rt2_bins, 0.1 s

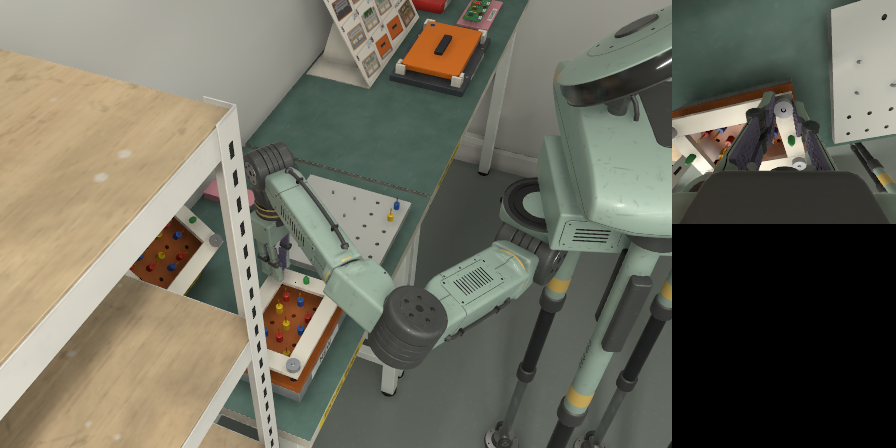R 688 2 82, 0 0 -100, -54 -84 0, 22. Base. Camera 501 898 1094, 6 -71 -71, -100 -8 0

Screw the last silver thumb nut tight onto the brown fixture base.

0 128 128 128 128 128 90 255 128 128 128
